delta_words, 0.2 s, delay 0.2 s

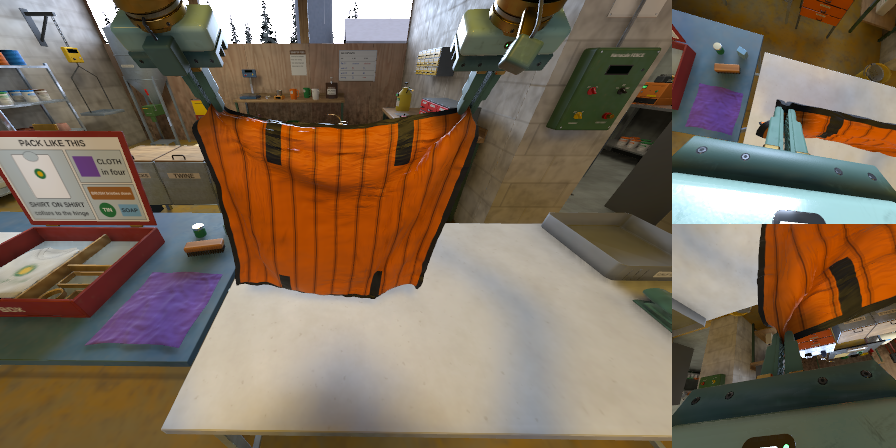R 221 51 422, 8 82 57, -99 1 12, 4. L -206 48 426, 1 83 56, 100 -1 0, 4. Base. Head 0 35. Camera 581, 0 57 82, 100 0 0

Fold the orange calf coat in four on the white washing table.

R right 1 tipaway 0 close 4 L right 0 tipaway 0 close 4 B500500500 E500501
